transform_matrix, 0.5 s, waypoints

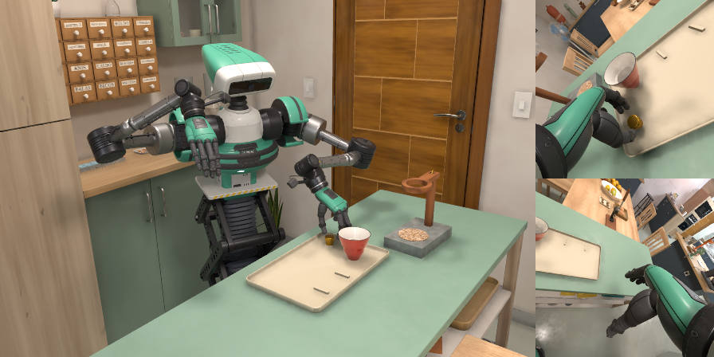R 464 -245 296, 0 0 -100, 100 0 0, 96, tips 15 -12 123, 21 106 124, 4 106 125, -13 107 122, -28 104 102. L 518 115 43, 0 0 -100, -89 -45 0, 40, tips 15 -19 124, 24 -75 126, 6 -74 125, -10 -40 66, -21 -39 59. Base. Camera 1690 -598 674, -87 37 -31, 40 91 -3
right matrix: 0.000 1.000 -0.001 0.464 1.000 0.000 0.000 -0.245 0.000 -0.001 -1.000 0.296; gripper: 0.096; thumb: 0.015 -0.012 0.123; index: 0.021 0.106 0.124; middle: 0.004 0.106 0.125; ring: -0.013 0.107 0.122; little: -0.028 0.104 0.102
left matrix: 0.455 -0.891 -0.004 0.518 -0.891 -0.455 0.000 0.115 -0.002 0.004 -1.000 0.043; gripper: 0.040; thumb: 0.015 -0.019 0.124; index: 0.024 -0.075 0.126; middle: 0.006 -0.074 0.125; ring: -0.010 -0.040 0.066; little: -0.021 -0.039 0.059
base: 0.000 0.000 0.000

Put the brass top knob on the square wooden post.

right matrix: 0.000 1.000 0.000 0.464 1.000 0.000 0.000 -0.245 0.000 0.000 -1.000 0.297
left matrix: 0.455 -0.890 -0.002 0.518 -0.890 -0.455 0.000 0.115 -0.001 0.002 -1.000 0.027; gripper: 0.039; thumb: 0.015 -0.021 0.124; index: 0.024 -0.073 0.126; middle: 0.006 -0.073 0.125; ring: -0.010 -0.040 0.065; little: -0.021 -0.039 0.060
base: 0.000 0.000 -0.001
